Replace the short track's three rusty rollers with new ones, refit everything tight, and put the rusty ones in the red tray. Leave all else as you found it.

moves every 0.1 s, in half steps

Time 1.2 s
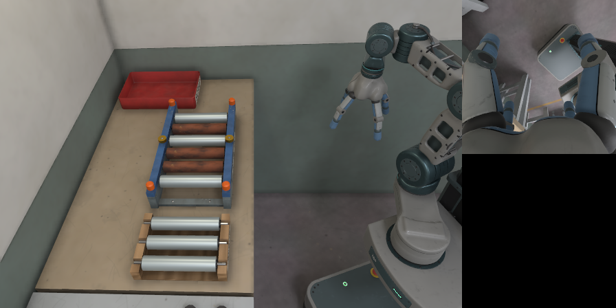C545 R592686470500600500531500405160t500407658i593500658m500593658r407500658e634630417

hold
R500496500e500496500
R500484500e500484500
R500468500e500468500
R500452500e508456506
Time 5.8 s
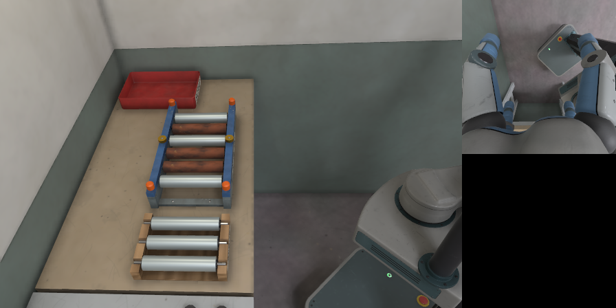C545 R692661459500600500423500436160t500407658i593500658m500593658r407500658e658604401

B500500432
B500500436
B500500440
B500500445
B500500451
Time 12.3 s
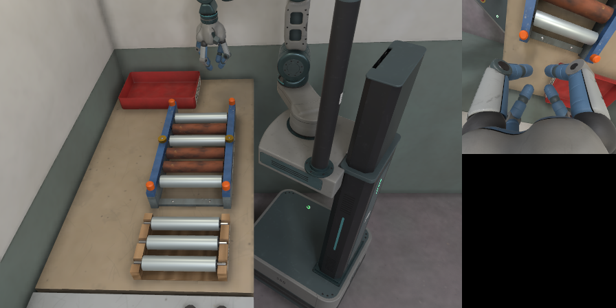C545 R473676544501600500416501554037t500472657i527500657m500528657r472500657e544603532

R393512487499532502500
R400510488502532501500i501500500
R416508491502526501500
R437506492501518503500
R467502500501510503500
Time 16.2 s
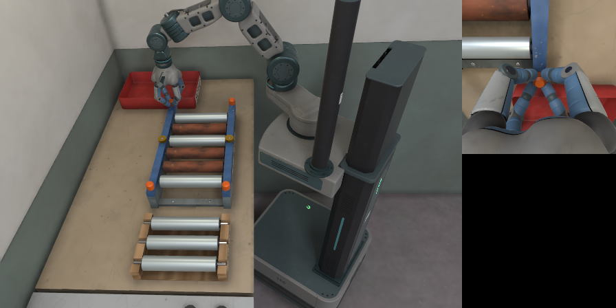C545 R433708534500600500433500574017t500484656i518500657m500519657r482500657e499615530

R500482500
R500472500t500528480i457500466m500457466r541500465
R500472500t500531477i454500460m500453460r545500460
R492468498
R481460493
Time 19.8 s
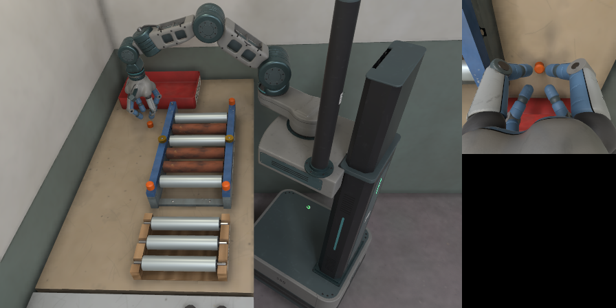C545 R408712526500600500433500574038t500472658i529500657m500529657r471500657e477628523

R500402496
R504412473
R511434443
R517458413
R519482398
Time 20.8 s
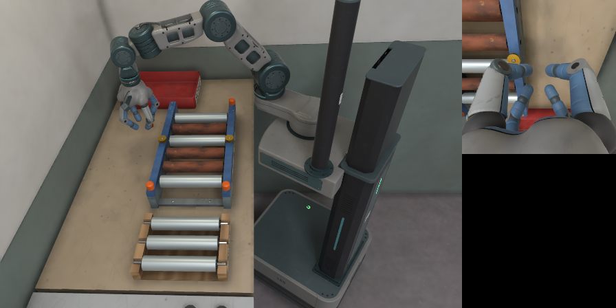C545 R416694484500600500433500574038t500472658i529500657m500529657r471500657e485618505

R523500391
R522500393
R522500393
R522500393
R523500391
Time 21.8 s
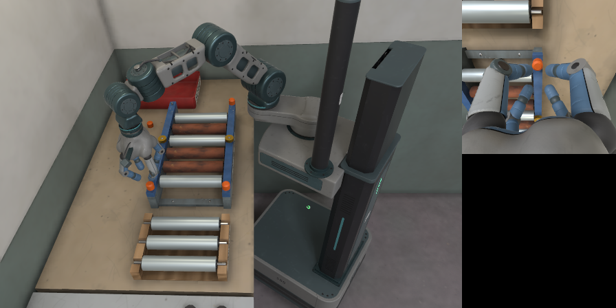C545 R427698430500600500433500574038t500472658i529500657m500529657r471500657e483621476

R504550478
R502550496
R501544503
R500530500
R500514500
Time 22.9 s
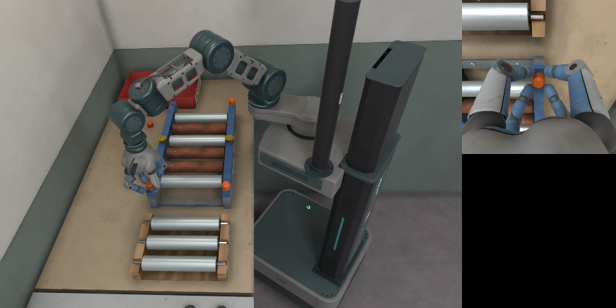C545 R427708429500600500433500574030t500477658i525500657m500525657r475500657e481625473

Rt500505500m500496500r504500500
Rt500505500i496500501m500496500r504500500
Rt500505499i496500500m500496500r504500500
Rt500500499i496500500m500495500r499500500
Ri495500500m500501500r499500500
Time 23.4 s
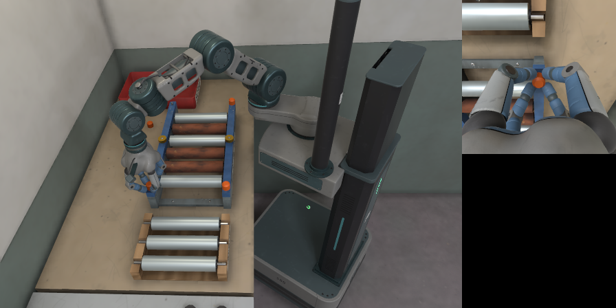C545 R427708429500600500433500574021t500481658i520500657m500521658r478500658e481625473

hold
Ri498500500
Rt500514493i480500488m500476488r522500489
Rt500525485i464500474m500460474r538500475
Rt500523487i466500476m500464477r535500477
Rt500525484i463500471m500461471r539500472
hold
Rm500461472
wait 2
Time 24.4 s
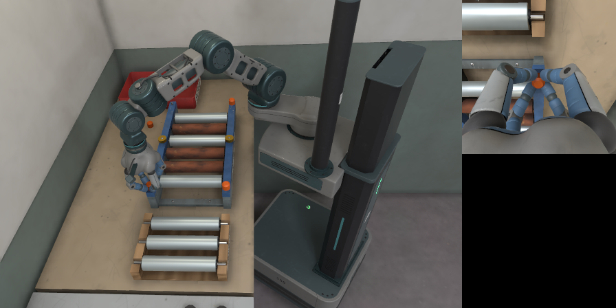C545 R427709429500600500433500574017t500483656i516500656m500519657r480500657e481625473

hold
hold
R501498503
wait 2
R501488503t500529480i458500464m500455463r544500464
R501480503t500532477i454500458m500452457r548500458
R502474501t500533475i453500455m500450454r549500455
R500476500t500529480i457500463m500454462r545500463
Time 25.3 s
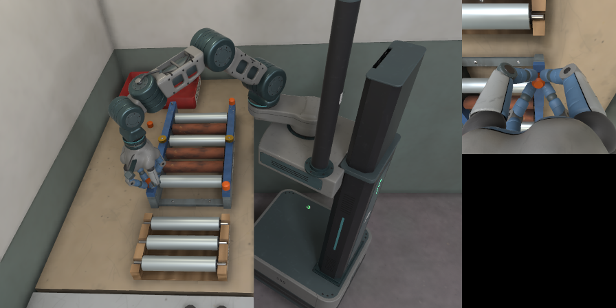C545 R427705429500600500433500574016t500483655i515500656m500519657r480500657e482624474

R493466501t500525484i463500471m500460470r539500471
R483456508t500524485i464500472m500461471r538500472
R457468520
R430488531
R415500535t500527482i460499467m501456465r542499466
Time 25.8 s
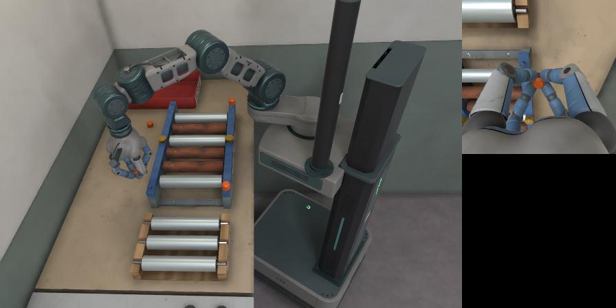C545 R416698434500600500433501574016t500483655i516500656m500519657r480500657e477625474

R418506534r542499467
R437528526
R458556518t500530479i456499461m501453459r546499461
R481576508t500533475i453500455m500450453r549500454
R494584504e489532504
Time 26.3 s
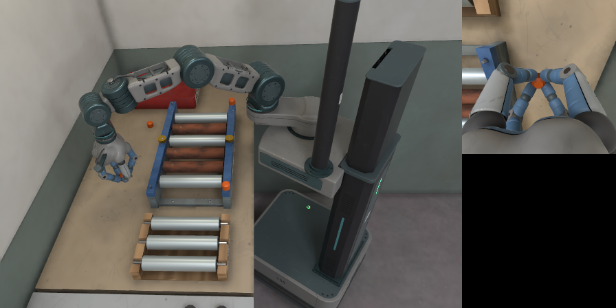C545 R404710439501600500433501574016t500483655i515500656m500519657r480500656e467635473

R500582500t500533476r549499455
R502576501
R501558498
R501538498
R500528500t500531478i455499459m501452456r547499458
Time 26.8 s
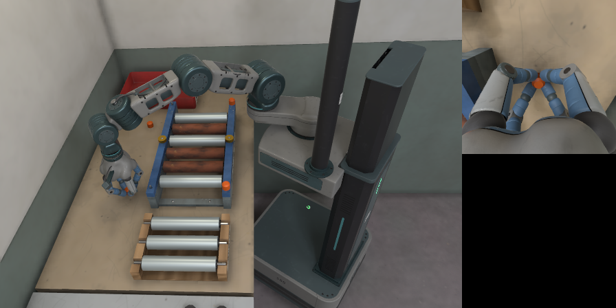C545 R404726439500600500433500574016t500483655i515500656m500519657r480500656e465642472

R502522501t500527483i460499468m501456465r542499467
R500514500t500523486i465499473m501460471r538499472
Ri464499473m501460471r538499472
Ri464499473m501460470r538499472
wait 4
R500502500
hold
Rt500525484i462499470m501458467r541499469
Rt500529481i458499465m501454462r544499464
Rt500531477i455499459m501451455r548499457
Rt500533476i453499456m501450452r549499454
Rt500518490i472499482m501470481r530499482
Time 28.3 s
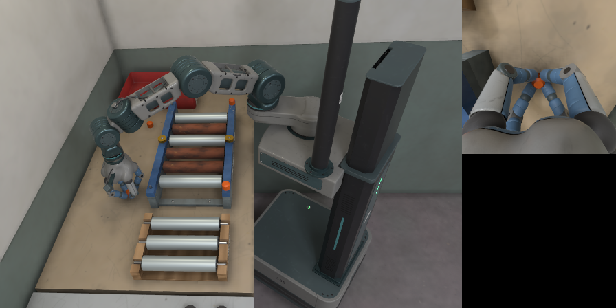C545 R404729439500600500433500574016t500483655i515500656m500518657r480500656e465643472

Rt500500501i501500500m500501500r499500500
Rt500498500i502500500m500502500r498500500
Rt500496500i504500500m500504500r496500500
Rt500492500i509500500m500507500r493500500
Rt500490501i511500500m500508500r492500500
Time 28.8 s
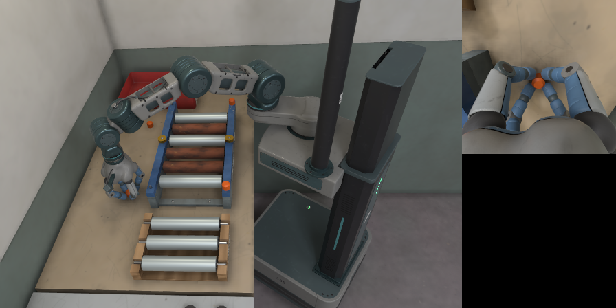C545 R404729439500600500433500574026t500478656i521500657m500523657r475500657e465643472

Rt500494501i508500500m500505500r496500500
Ri504500501
hold
R500494500
R500468500
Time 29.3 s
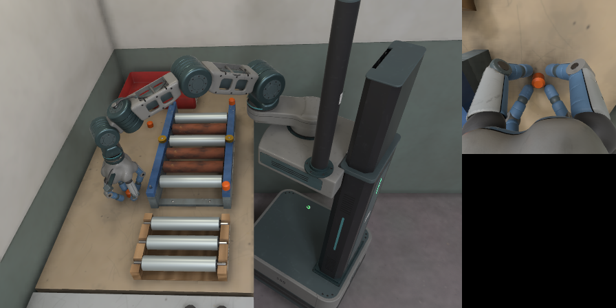C545 R404728439500600500433500574037t500472657i529500658m500528657r471500657e465643472

R500438500
R500416500
R499408502
R501406503
R506408507501504498500t500497501i503500500m500503501r497500501
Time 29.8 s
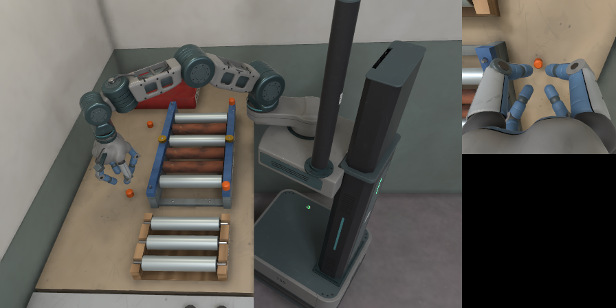C545 R404705439500600499433500574037t500472657i529500658m500528657r471500657e468635473

R518420528501520498500
R531436552500536500500t500497500m500503500
R544464576500550500500r499500500e546448566
R552486587501558498500e551452575
R555498590501560498500
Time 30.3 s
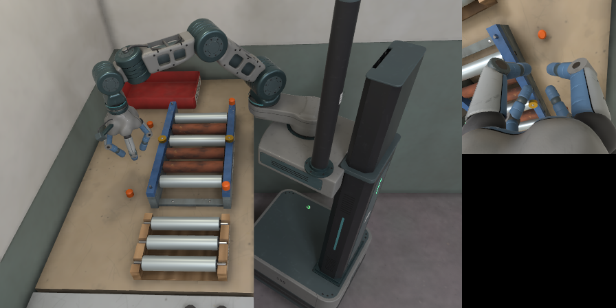C545 R414694456500600500468500595044t500469657i532500658m500531657r469500658e477623485

R557500591500562500500
R556500593500562500500
R555502590501560498500
R546512579499552497500
R538526564499542497500
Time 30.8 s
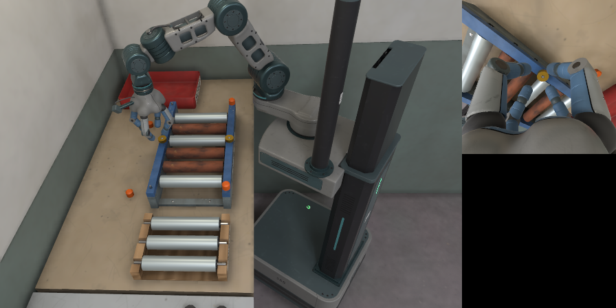C545 R428696478500600499519501598044t500469657i532500658m500531657r469500658e492612502

R522542537501526498500
R509552513
R501548498
R500538500
R500520500
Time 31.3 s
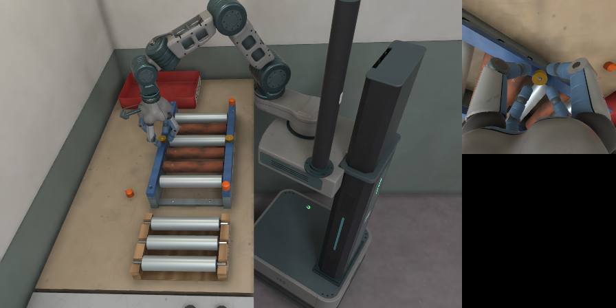C545 R430707481500600500527500596044t500469657i532500658m500531657r469500658e492613504

hold
R500500500
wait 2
R500500500
R500504500
R500508500
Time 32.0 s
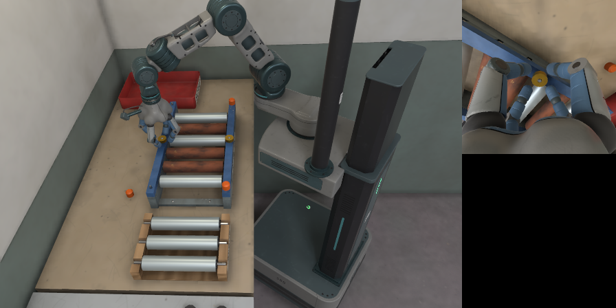C545 R430708481500600500526500596044t500469657i532500658m500531657r469500658e492613504

R500508500
R500508500
R500508500
R500500500
hold
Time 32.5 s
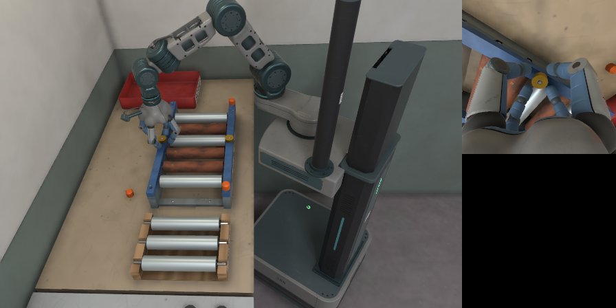C545 R430709481500600500526500596044t500469657i532500658m500532657r469500658e491614504

hold
hold
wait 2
R500498500t500500501
R500496500t500504501i494500500m500496501r505500500
Rt500505500m500496500
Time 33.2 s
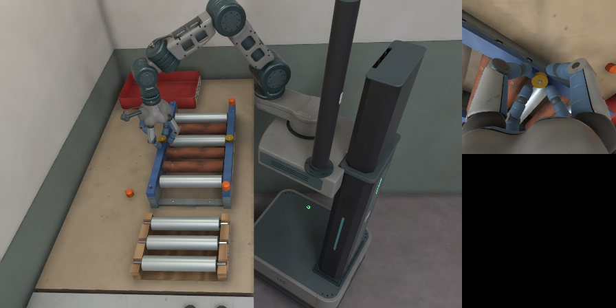C545 R430709481500600500526500596040t500471658i529500658m500530658r471500658e491614504

Rt500506500i494500500m500495500r505500500
Rt500506500i494500500m500495500r505500500
Rt500506500i494500500m500495500r505500500
Rt500506500i494500500m500495500r505500500
Rt500506500i499500500m500495500r505500500
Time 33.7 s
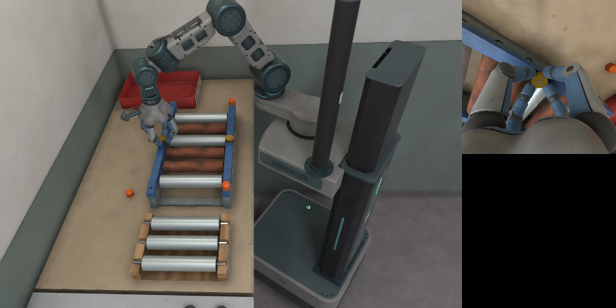C545 R430709481500600500526500596026t500479658i522500659m500524658r477500658e491614504

Rt500501500i500500499m500500499r503500500
Rt500508495i485500493m500487494r512500494
Rt500515491i475500487m500477488r521500488
Rt500516491i474500486m500476487r523500487
Rm500477488
Rt500514493
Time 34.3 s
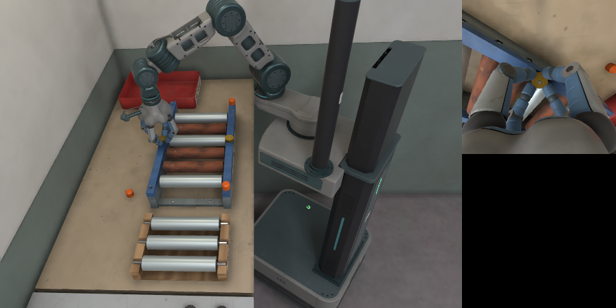C545 R430709481500600500527500596022t500481657i521500657m500522657r480500657e491614504

Ri476500487
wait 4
R502498501
R502496501
hold
hold
R502496501500456500500t500517491i471500483m501473485r526500484
R502496501500412500500t500519489i468500481m501470482r529500482
R502496501500392500500t500520489i467500480m501469481r531500481
R500496500498390499500m501469481
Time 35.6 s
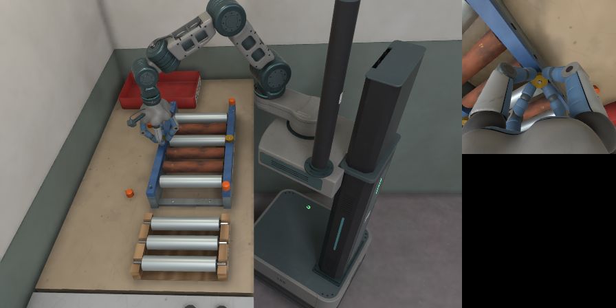C545 R430709481500600500477500597022t500481657i521500657m500522657r480500657e492614504

R500496500498390499500m501469481
R500496500500390500500m501469481r531500480
R500496500499390502500
R498496499500390500500
R498496499500390500500
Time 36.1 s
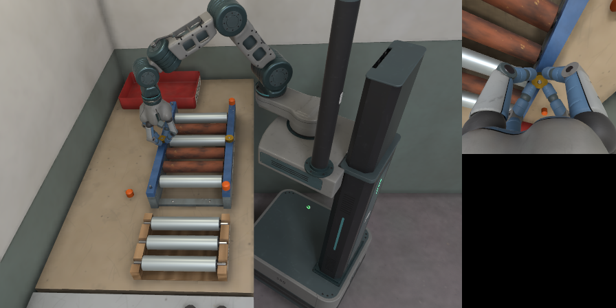C545 R430709481500600500405500533022t500481657i520500657m500522657r480500657e492615505

R498496499500390500500
R499496497498390499500
R497496496500390500500
R497496496499390502500e502508505
R497496496499390502500
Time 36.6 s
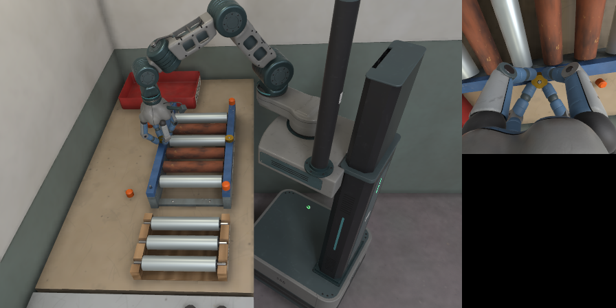C545 R430709482500600500421500438022t500481657i520500657m500522657r480500657e492616506

R498496495500390500500
R498496495500390500500
R500496496500388500500
R500496496499388502500
R501496494500390500500
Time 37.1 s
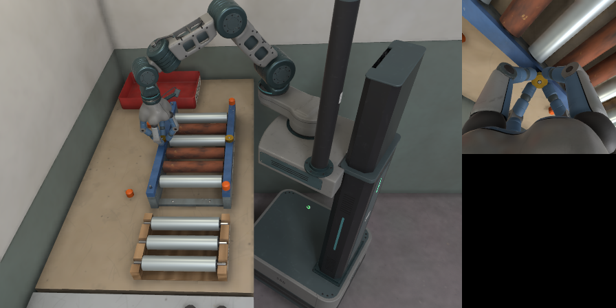C545 R430709482500600500510500400022t500481657i520500657m500522657r480500657e492617507

R501496494500390500500
R503496495500390500500
R503496495499388502500
R503496495500388500500
R503496495500396500500t500515492i475500486m501476487r524500486e503510504
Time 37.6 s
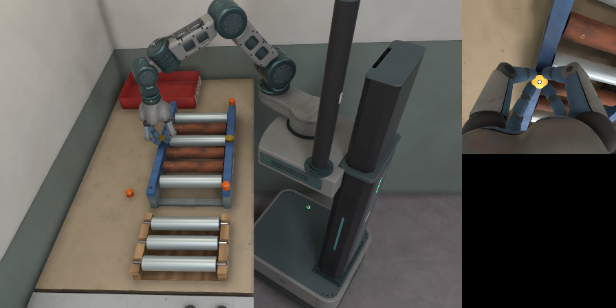C545 R429709482500600500589500455022t500481657i521500657m500522657r480500657e492617507

R504496495500434500500t500505497i491500496m500492496r509500496
Rt500499500i501500500m500501500r499500500
R504498497500496500500t500497500i503500500m500503500r497500500
R504498497498506499500t500496500i504500500m500505500r495500500
R504498497498544499500t500493500i505500499m500506500r493500500
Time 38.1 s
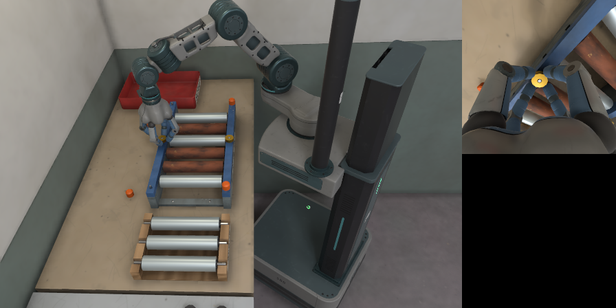C545 R430708481500600500598500481029t500477657i525500658m500525657r477500657e493618507

R501500498500584500500t500494500i505500499m500503500r495500500
R500500500500604500500t500496500i503500499
R499500502500608500500t500499500i501500500
R501500503501608498500
R501500498501606498500t500501500
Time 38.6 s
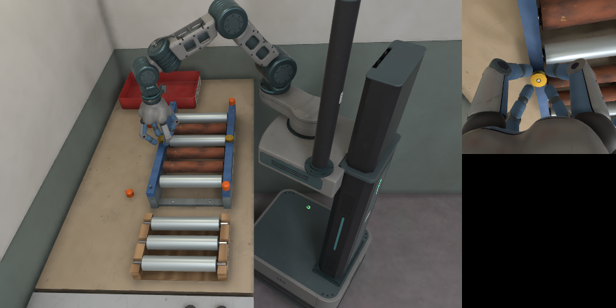C545 R430708481500600500548500412038t500471657i529500657m500528657r472500657e492617507

R500500500500606500500i499500500
R500500500500606500500
R500500500500608500500
R500500500500608500500
R500500500500606500500
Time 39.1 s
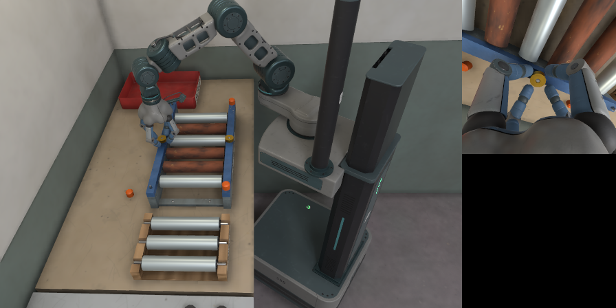C545 R430708481500600500454500411037t500472657i528500657m500528657r472500657e492616506

R500500500500606500500
R500500500500608500500e500502500
R500500500500608500500
R501500503500606500500
R500500500500606500500
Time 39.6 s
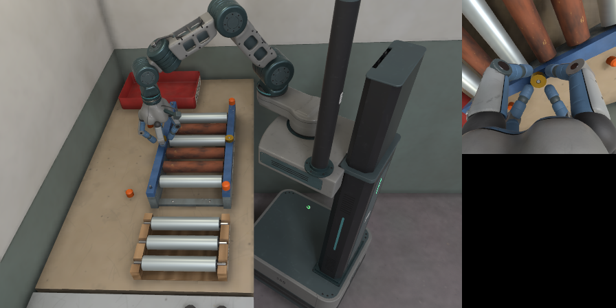C545 R430708481500600500401500488037t500472657i528500657m500528657r472500657e492615505

R500500500498608499500
R500500500498608499500
R500500500500606500500
R500500500500606500500
R500498500500606500500
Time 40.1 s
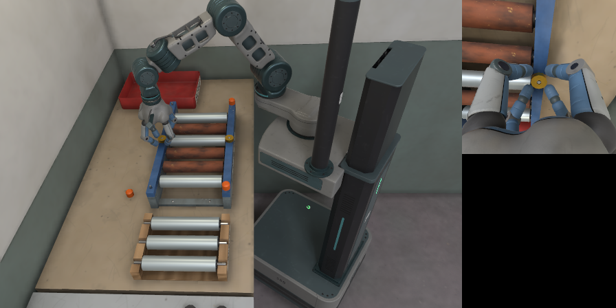C545 R430708481500600500434500576037t500472657i528500657m500528657r472500657e492614504

R501500503500608500500e500500500
R500500500500608500500
R500500500500608500500
R501500498500606500500
R500498500500606500500t500504500i496500500m500496500r505500500
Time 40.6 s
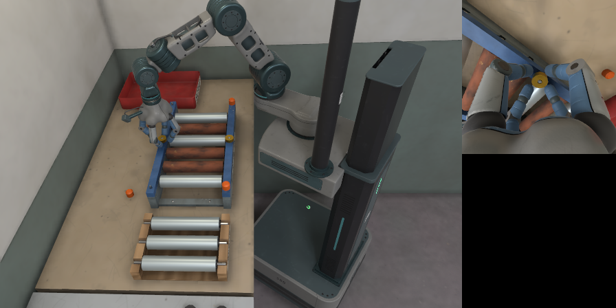C545 R430708481500600500526500596037t500472657i528500657m500528657r472500657e492613504

R500498500500606500500
R500500500500600500500t500504500i496500500m500496500
R500500500500564500500t500504500i496500500m500496500r505500500
R502500501t500504500i501500500m500496500r505500500
Rt500504500i501500500m500496500r505500500
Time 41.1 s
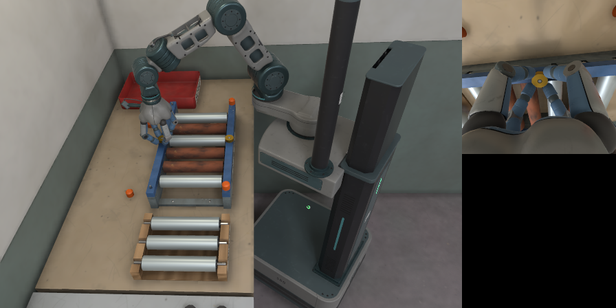C545 R430708481500600500581501559026t500478657i524500658m500523657r478500658e492612503

R500500500501500498500t500503499i494500498m500495498r505500498
R500500500t500510495i481500492m500484492r515500492
R500500500500500500500t500515492i475500488m500477487r522500487
R500500500499474502500i477500489
R500498500500430500500
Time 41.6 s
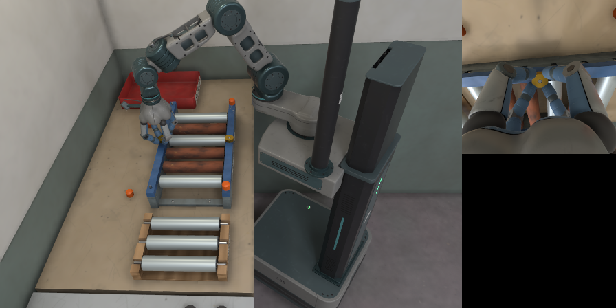C545 R430708481500600500577500564022t500480657i522500657m500521657r481500657e491612503

R500498500500400500500i477500488m500478488r522500488
R500498500500388500500t500516491i474500485m500475485r525500485e501510512
R500498500499386502500t500518490i472500483m500472483r527500483
R500498500498386499500t500519489i470500482m500470481r529500481
R498498499500388500500
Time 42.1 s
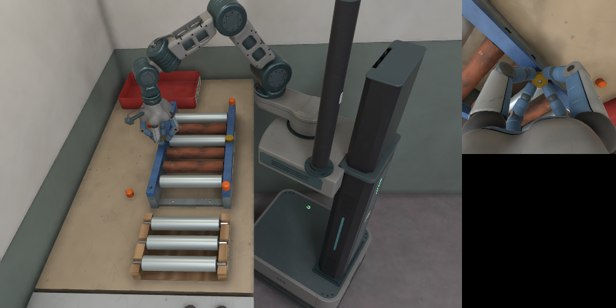C545 R430708481500600500490500599022t500481656i522500657m500521657r481500657e492614504

R498498499500388500500
R498498499499386502500
R499498497498386499500
R497498496498386499500
R497498496500386500500
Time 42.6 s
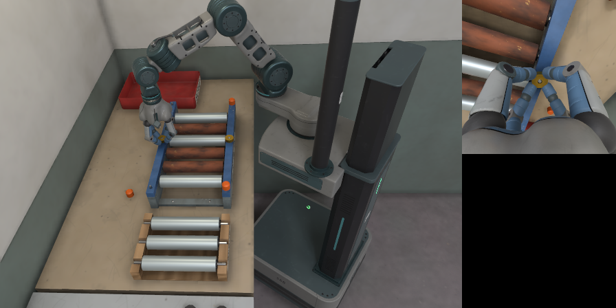C545 R430708482500600500410500543022t500481656i522500657m500521656r481500657e492615505

R497498496499386502500
R498498495500386500500
R500498496500386500500
R500498496500386500500
R500498496500386500500
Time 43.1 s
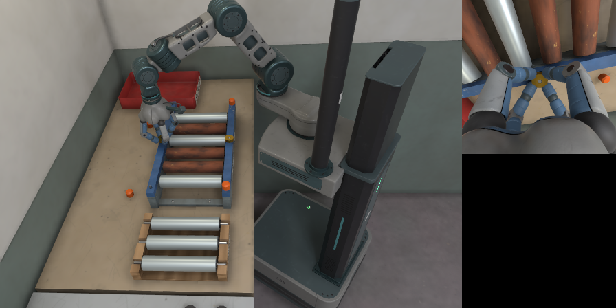C545 R430708482500600500417500444022t500481656i522500657m500521656r481500657e492615506

R501498494500386500500
R501498494500386500500e503508504
R503498495500386500500
R503498495500386500500m499471482
R503498495500386500500m499470482
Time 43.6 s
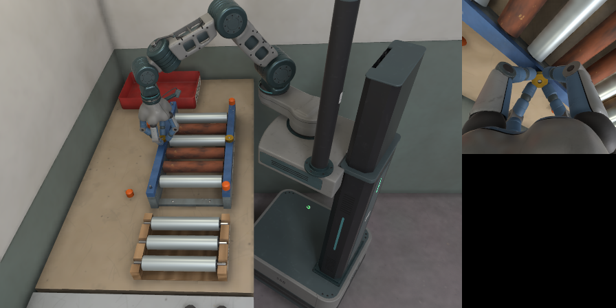C545 R430708482500600500505500400022t500480656i522500657m500521656r481500657e492617507

R503498495500386500500m499471482
R504498495500386500500m499471482
R504498497500386500500m499471482
R504498497500386500500m498471482
R504498497500410500500t500510495i484500492m499484492r516500492
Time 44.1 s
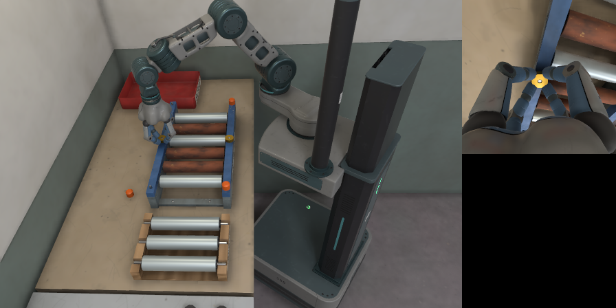C545 R430708481500600500588500453022t500480656i522500657m500521656r481500657e492617507

R504498497500454500500t500499500i499500500m500499500r499500500
Rt500498500i502500500m500502500r498500500
Rt500496500i504500500m500504500r496500500
R503500499500526500500m500504499r496500499
R502500501500570500500m500502500r497500500
